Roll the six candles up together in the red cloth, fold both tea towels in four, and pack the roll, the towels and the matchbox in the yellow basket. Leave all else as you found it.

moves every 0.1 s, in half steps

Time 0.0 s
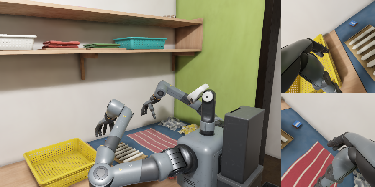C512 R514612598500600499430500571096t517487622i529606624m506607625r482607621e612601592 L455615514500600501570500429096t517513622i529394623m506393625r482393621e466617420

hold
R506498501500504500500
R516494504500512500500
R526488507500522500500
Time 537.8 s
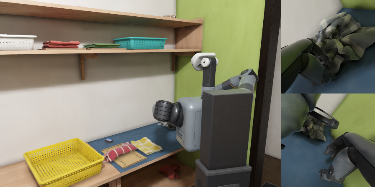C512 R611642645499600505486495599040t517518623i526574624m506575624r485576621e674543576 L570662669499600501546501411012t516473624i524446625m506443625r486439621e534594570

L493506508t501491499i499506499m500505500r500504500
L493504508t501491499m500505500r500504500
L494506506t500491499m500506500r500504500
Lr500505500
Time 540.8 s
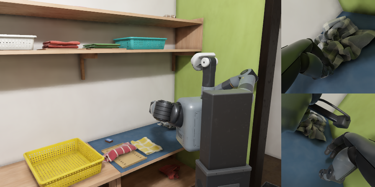C512 R611642645499600505486495599040t517518623i526574624m506575624r485576621e674543576 L573655664499600501546502411000t516459624i524451624m506451625r487452621e527591570

L497502496500508500500t502494497i500499500m500496499r499491501
L496504495500510500500t501513500i501484502m500483500r498479502
L496506495498510499500t501519500i502479501m500480500r498478501
L494506494498510499500t500522500i502479500m500479500r499487499
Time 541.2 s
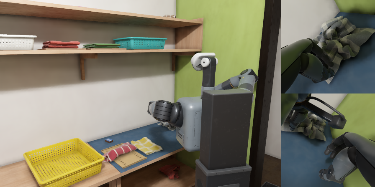C512 R611642645499600505486495599040t517518623i526574624m506575624r485576621e674543576 L572656663499600501539501408014t517468624i525438626m506437625r486434622e524592570

L494506494498510499500i501487499r499492498
L493508496498510499500m500494499r499495499
L493510496498510499500t500502500
L495510497498510499500r500498500
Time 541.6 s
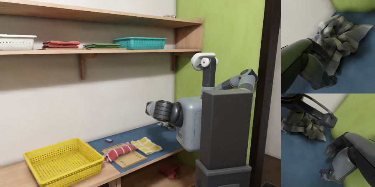C512 R611642645499600505486495599040t517518623i526574624m506575624r485576621e674543576 L570658662500600500532500405040t516482623i526425625m506425624r485426621e520592569

L496510500498508499500
L495508502498506499500
L496508503500506500500
L497508505500506500500
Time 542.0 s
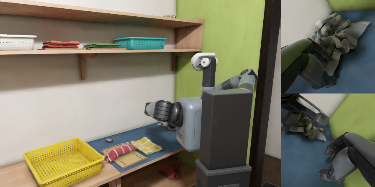C512 R611642645499600505486495599040t517518623i526574624m506575624r485576621e674543576 L569660663500600499527499404040t516482624i526425625m506425624r485425621e519593569

L495506509498504499500
L496504511
L495504513500502500500
L495504513
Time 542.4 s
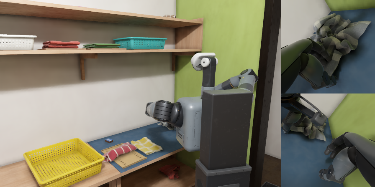C512 R611642645499600505486495599040t517518623i526574624m506575624r485576621e674543576 L569661665500600498525498403040t516482624i526425625m506425624r485425621e521594569

L497502514500500500500
L498500512m500500501
L498500508
hold
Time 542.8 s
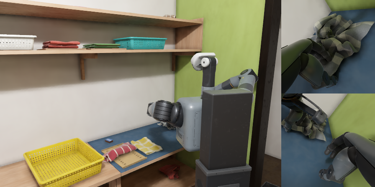C512 R611642645499600505486495599040t517518623i526574624m506575624r485576621e674543576 L568661667500600498525498403040t516482624i526425625m506425625r485425621e523594570

L499500502
Lm500499500
hold
hold
L500502500
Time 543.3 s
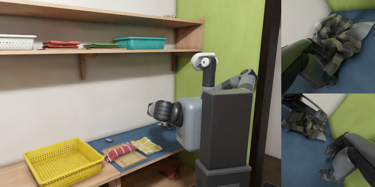C512 R611642645499600505486495599040t517518623i526574624m506575624r485576621e674543576 L568661668500600498525498403040t516482624i526425625m506425625r485425621e524594570

L500506500
L501508498
L501508498m500499500
hold
L500510500
hold
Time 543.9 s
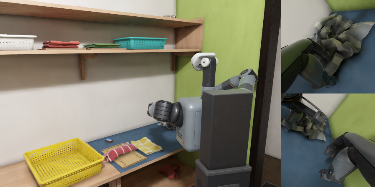C512 R611642645499600505486495599040t517518623i526574624m506575624r485576621e674543576 L568662668500600499525499403040t516482624i526426625m506425624r485425621e524594569

L501510498i500499500
L501512498
hold
Lr500499501
Li500498501m500498501
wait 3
L501512498500500500500i500498500
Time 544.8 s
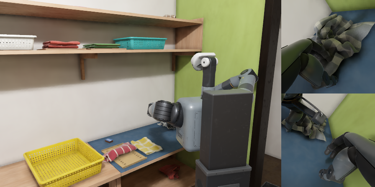C512 R611642645499600505486495599040t517518623i526574624m506575624r485576621e674543576 L568662668500600500525500403040t517482624i526426625m506425625r485424622e524594569

hold
Lr500500499
L500510500i500498500
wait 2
Lt500495500i500504500m500505500r500504500
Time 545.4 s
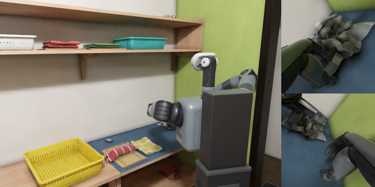C512 R611642645499600505486495599040t517518623i526574624m506575624r485576621e674543576 L568662668500600500525500403040t517482624i526425624m506425625r485425621e523595569

L501510503
L499510506i500504500m500505500r500504500
L499510506t501494500i500505500m500505500r500504500
L497510505m500505500r500504500
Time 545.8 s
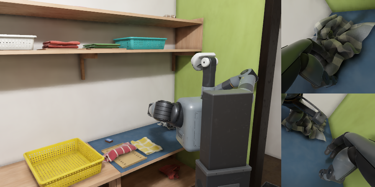C512 R611642645499600505486495599040t517518623i526574624m506575624r485576621e674543576 L568662668500600500525500403035t516481624i526429625m506430625r485430621e525595569

L497510505t501493500i500505500m500505500r500504500
L499510506t501493500i500505500m500505500r500504500
L498510508t501491499i500505500m500505500r500504500
L496510507t501490499i499506500m500505500r500504500
